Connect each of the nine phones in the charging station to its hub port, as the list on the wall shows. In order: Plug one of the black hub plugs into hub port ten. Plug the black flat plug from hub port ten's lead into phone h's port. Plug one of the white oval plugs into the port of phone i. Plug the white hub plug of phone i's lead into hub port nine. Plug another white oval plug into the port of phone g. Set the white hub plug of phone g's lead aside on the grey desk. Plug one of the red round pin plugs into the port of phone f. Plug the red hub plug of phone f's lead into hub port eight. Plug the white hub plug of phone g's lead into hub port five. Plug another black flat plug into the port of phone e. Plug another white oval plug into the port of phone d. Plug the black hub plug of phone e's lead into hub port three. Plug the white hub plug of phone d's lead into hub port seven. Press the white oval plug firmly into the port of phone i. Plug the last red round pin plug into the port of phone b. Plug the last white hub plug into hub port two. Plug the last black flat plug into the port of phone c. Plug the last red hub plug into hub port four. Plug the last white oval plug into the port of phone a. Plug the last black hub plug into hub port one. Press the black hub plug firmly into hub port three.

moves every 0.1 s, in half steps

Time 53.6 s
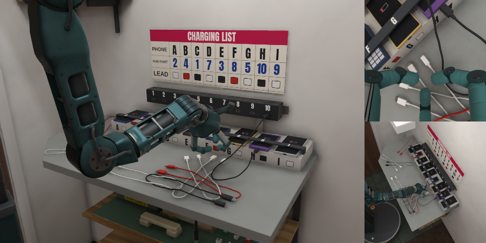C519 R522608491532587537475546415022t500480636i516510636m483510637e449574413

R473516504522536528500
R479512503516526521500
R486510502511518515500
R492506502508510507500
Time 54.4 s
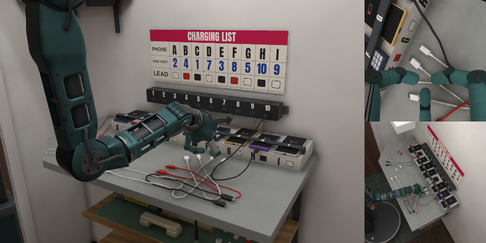C519 R518611491526587542453549427022t500480636i517510636m483510637e445575410

R495504498492486517500t500489500i510506500m490506499
R493504499492474526500t500485504i513508504m487508503
R491506500490466531500t500489504m490506504
R498506501489462534500
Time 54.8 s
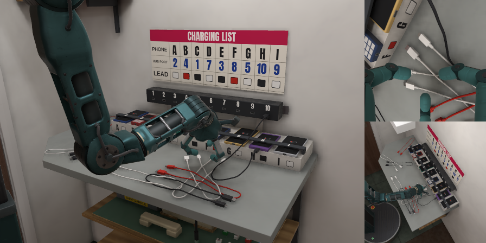C519 R515612491500592538461535415051t500466640i529517640m471517639e453574416

R508506503489460534500
R529498515489464523500
R548492527489470510500
R545490526490478498500
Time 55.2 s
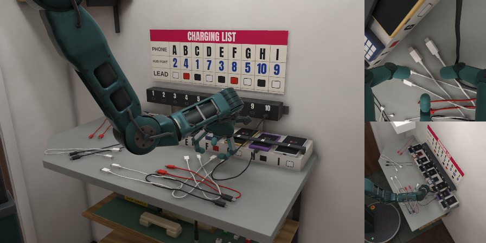C519 R522612494479594528480524405053t500465640i530517640m470517640e472567426

R531494519492484493500
R513510509
R503526501
R500530500500500500500
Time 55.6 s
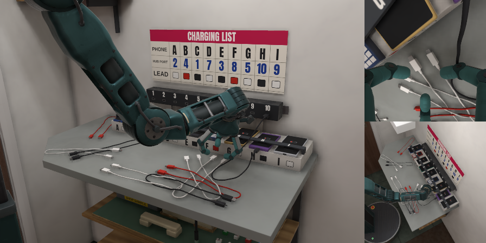C519 R524614496480595524485522403053t500465640i530517640m470517640e477564430

R500526500
R502518499
R501512497
R510504489
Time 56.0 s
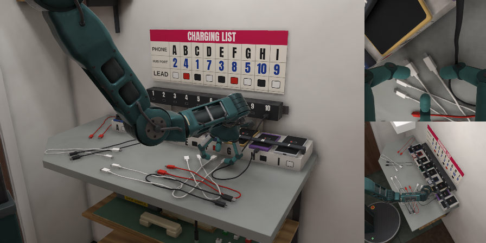C519 R525618496480595524486521403053t500465640i530517640m470517640e478564430

R520500477
R524500471
R526502470
R525500473
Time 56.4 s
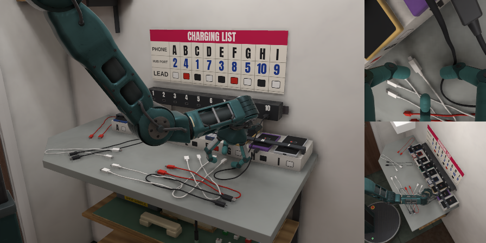C519 R530619490480595524485522403053t500465640i530517640m470517640e480563428

R525498473
R524500471
R523500474
R514498483
